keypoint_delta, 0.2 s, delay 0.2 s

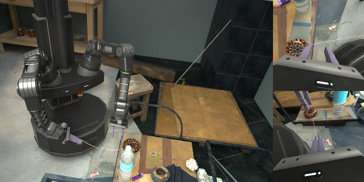R -283 1057 971, 75 65 14, 18 0 -98, 0. L -45 1063 1042, -7 99 -14, -98 -5 18, 48. Camera 1212, 5 54 84, 100 -9 0

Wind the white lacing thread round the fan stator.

R500500500 L446490489478496511488496465
